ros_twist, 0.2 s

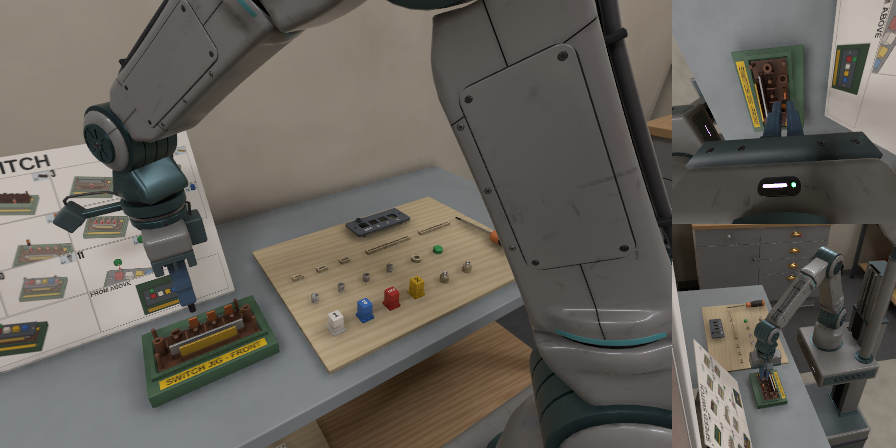R 458 286 950, 1 -1 -100, 100 0 1, 7. Camera 14 280 1270, 77 -41 -49, -49 -87 -4

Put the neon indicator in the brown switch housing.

twist: {linear: {x: 0.006, y: 0.117, z: -0.057}, angular: {x: 0.00, y: 0.00, z: 0.00}}
gripper: {position: 0.001}
